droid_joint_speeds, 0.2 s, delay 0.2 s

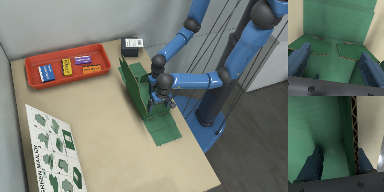R joints -33 1 84 8 -79 -64, 377 19 796, 1 17 -98, -99 -10 -3, 51. L joints -6 -1 101 0 -99 -78, 428 175 873, 2 -1 -100, 99 10 2, 93. Torso joints 777. Base. Camera 825 851 1996, -25 -55 -80, -95 31 8

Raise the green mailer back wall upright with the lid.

[0.00, 0.00, 0.00, 0.00, 0.00, 0.00, 0.47, -0.01, 0.01, -0.01, 0.00, -0.01, -0.01, 0.16, 0.000, 0.000, 0.000, 0.00]
